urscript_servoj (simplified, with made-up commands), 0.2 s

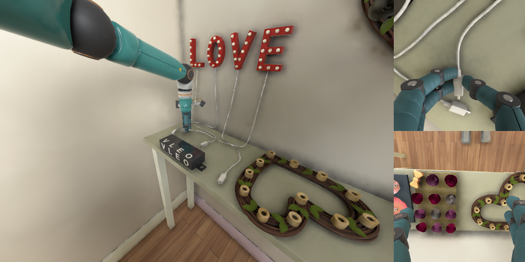R joints 79 64 -58 116 94 -96 -21, 396 -190 242, 0 0 -100, 0 100 0, 126, tips 0 -75 146, 12 74 147, -12 74 147. L joints 70 50 -77 37 -84 70 -137, 571 432 24, 0 -1 -100, -74 -67 0, 6, tips 0 11 145, 12 -10 146, -12 -13 147. Torso joints 486. Base. Head 39 29. Camera 179 57 310, 68 55 -48, 63 -78 0
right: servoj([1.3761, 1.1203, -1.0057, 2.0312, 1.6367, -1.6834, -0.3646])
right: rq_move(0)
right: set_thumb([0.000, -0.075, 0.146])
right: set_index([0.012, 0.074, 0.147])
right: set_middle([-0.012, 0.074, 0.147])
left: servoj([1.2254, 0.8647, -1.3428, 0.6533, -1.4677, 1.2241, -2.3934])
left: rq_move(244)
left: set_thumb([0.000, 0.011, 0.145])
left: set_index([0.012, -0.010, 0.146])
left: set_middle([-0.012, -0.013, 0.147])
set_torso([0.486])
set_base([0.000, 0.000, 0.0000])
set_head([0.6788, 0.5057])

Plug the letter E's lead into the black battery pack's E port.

right: servoj([1.3765, 1.1196, -1.0061, 2.0320, 1.6366, -1.6838, -0.3629])
left: servoj([1.2130, 0.9565, -1.3284, 0.8115, -1.4649, 1.1922, -2.3170])
left: rq_move(255)
left: set_thumb([0.000, -0.012, 0.132])
left: set_index([0.012, 0.008, 0.138])
left: set_middle([-0.012, 0.006, 0.138])
set_base([0.000, 0.000, 0.0001])
